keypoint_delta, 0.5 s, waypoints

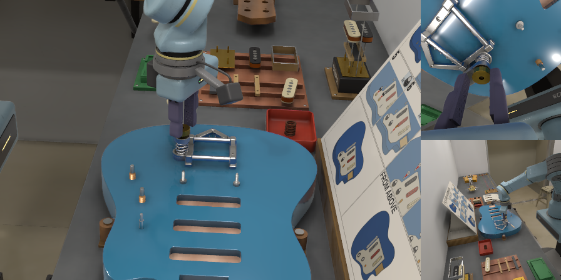R -27 483 870, 0 100 0, -48 0 -87, 28. Base. Camera 583, 2 50 87, 100 -4 0

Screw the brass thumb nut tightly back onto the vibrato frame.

R511502498458500499538500501 B500499500
